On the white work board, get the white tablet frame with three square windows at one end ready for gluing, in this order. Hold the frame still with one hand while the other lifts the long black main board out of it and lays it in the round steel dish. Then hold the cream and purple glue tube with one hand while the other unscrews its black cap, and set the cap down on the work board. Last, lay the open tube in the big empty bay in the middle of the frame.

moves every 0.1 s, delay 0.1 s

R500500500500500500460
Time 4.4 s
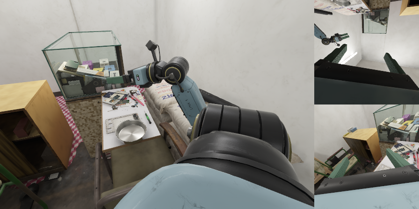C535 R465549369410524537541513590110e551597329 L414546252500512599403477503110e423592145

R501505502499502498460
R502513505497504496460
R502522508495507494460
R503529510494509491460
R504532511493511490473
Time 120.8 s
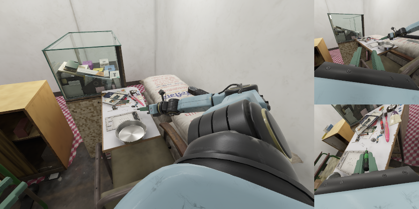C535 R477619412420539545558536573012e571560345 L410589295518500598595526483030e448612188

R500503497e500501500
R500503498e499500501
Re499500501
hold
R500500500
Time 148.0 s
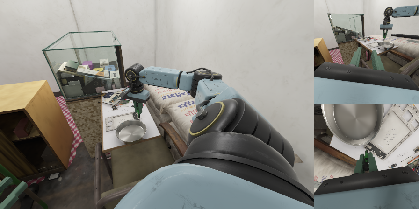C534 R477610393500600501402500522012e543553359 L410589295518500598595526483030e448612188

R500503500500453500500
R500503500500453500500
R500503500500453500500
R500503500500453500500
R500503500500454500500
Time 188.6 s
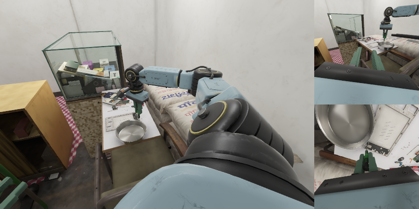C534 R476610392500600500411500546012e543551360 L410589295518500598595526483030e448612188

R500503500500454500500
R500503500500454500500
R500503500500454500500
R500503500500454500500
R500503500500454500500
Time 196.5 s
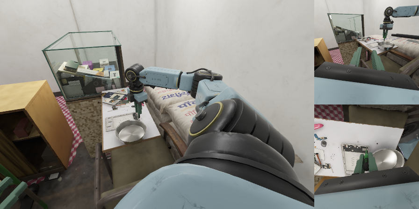C535 R476609392500600500580500440012e544553359 L410589295518500598595526483030e448612188

R500501500500454501500
R500501500500454501500
R500501500500454500500
R499501500500454500500
R500501500500454500500
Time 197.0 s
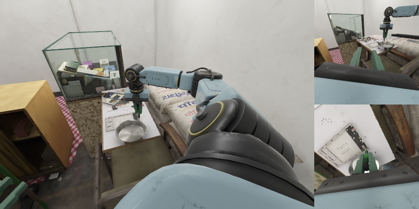C535 R477609392500600499599500514012e543553359 L410589295518500598595526483030e448612188

R500502500500454501500
R500502500500454501500
R500501500500454500500
R500501499500454500500
R500501499500454501500
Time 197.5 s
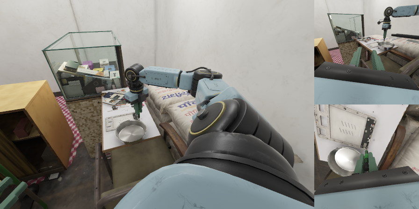C535 R477609392500600500553500585012e543552359 L410589295518500598595526483030e448612188

R500502500500454501500
R500502500500454500500
R500502500500454500500
R500502500500454500500
R500502500500454500500
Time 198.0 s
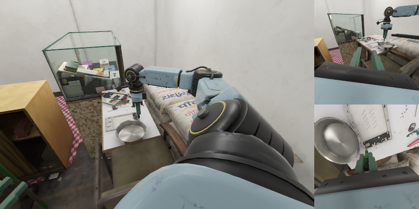C535 R476609392500600500469500595012e543552360 L410589295518500598595526483030e448612188

R500502500500455500500
R500502500500454500500
R500502500500454500500
R500503500500454500500
R500503500500454500500
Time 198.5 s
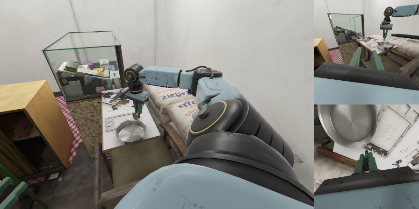C534 R476609392500600501405500530012e543551360 L410589295518500598595526483030e448612188

R500502500500454500500
R500503500500454500500
R500503500500454500500
R500503500500454500500
R500502501500454500500
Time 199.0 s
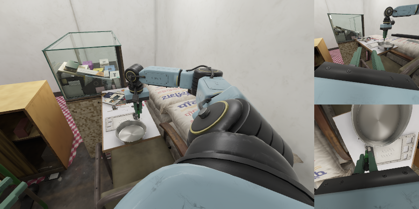C534 R476609392500600501411500454012e544551360 L410589295518500598595526483030e448612188

R500502501500454500500
R500502500500465500500
R500502500500483500500
hold
hold
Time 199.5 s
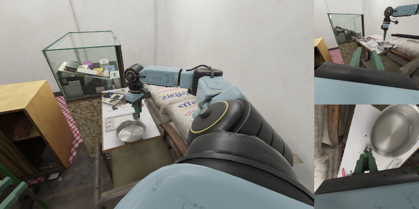C535 R476609392500600500445500417012e544550360 L410589295518500598595526483030e448612188

R500496500500500500500
R500492500
hold
R500498500500504500500
R500500501500522500500
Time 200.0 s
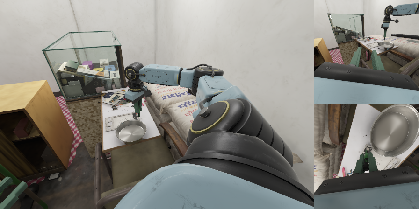C535 R476607392500600500443500418012e544550360 L410589295518500598595526483030e448612188

R500500500500541500500
R500500500500549500500
R500500500500550500500
R500500500500550500500
R500500500500551500500
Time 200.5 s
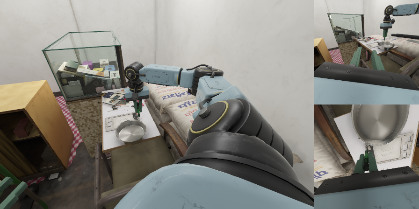C535 R477607392500600501400500490012e544550360 L410589295518500598595526483030e448612188

R500499500499551500500
R500500500499550500500
R500500500500550500500
R500500500500551499500
R500500500500551499500
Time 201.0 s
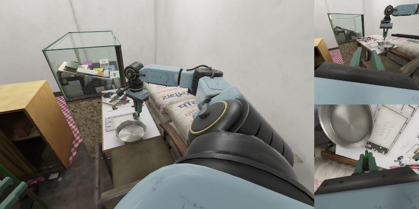C535 R476607392500600500435500576012e543551360 L410589295518500598595526483030e448612188

R500500500500551500500
R501500500500550500500
R500500500500550500500
R500500500500551500500
R500500500500550500500
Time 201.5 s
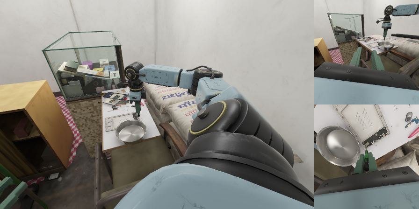C535 R477607392500600500525500597012e544551359 L410589295518500598595526483030e448612188

R500499500500550500500
R500500500499551500500
R500500500499551500500
R500500500500551499500
R500500500500551499500
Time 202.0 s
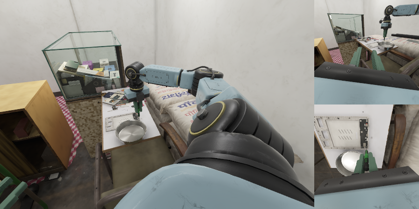C535 R477607392500600500594500535012e544552359 L410589295518500598595526483030e448612188

R500500500500550500500
R500500500500550500500
R500500500500551500500
R499500500499551500500
R500500500499550500500
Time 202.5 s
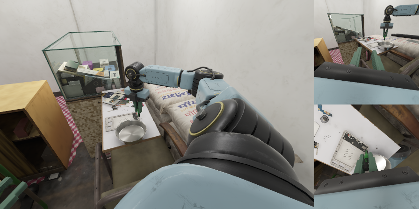C535 R476607392499600500577501436012e544552359 L410589295518500598595526483030e448612188

R500500500500551499500
R500500500500551499500
R500500500500551500500
R500500500500546500500
R500500500500529500500
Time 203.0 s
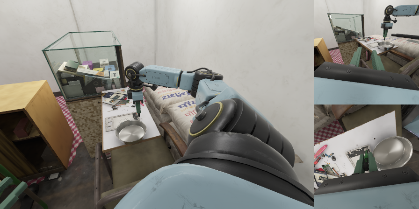C535 R476607392500600501504501400012e544553359 L410589295518500598595526483030e448612188

R500500500499510500500
R500500500
R500500500500500500500
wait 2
R500502499
R500505499
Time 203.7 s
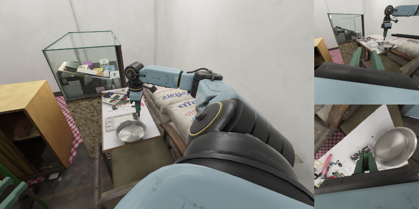C535 R476608392500600500495500400012e544553359 L410589295518500598595526483030e448612188

hold
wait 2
R500500500
R500501500
hold
hold
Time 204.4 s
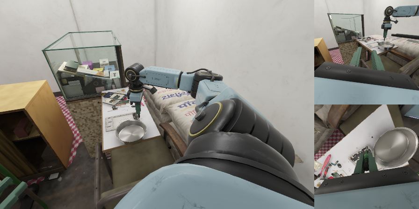C535 R477609392500600500495500400012e544554359 L410589295518500598595526483030e448612188

hold
hold
R500501500
hold
R500501500
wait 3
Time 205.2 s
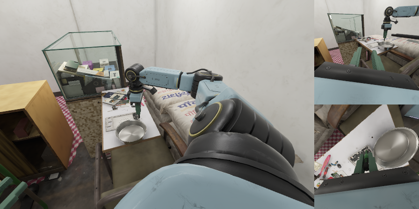C535 R476609392500600500495500400012e544554359 L410589295518500598595526483030e448612188

hold
R500501500
hold
hold
hold
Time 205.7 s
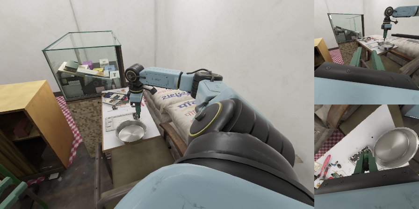C535 R476609392500600500495500400012e544554359 L410589295518500598595526483030e448612188

R500501500
hold
hold
R500502500
R500502500500490500500
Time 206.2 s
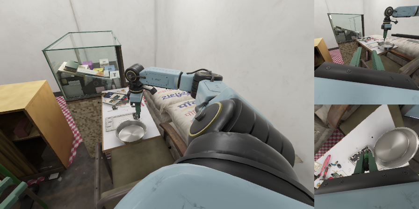C535 R476609392500600500495500400012e544554359 L410589295518500598595526483030e448612188

R500502500500472500500
R500501500500459500500
R500502500500454500500
R500502500500453500500
R500501500500453500500
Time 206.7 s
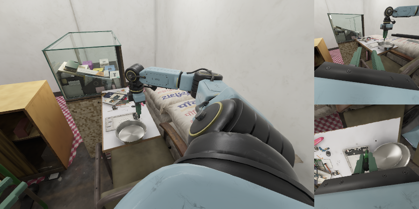C535 R476609392500600500554500416012e544553359 L410589295518500598595526483030e448612188

R500502500500454500500
R500502500500454501500
R500501500500454501500
R500501500500454500500
R500501500500454500500
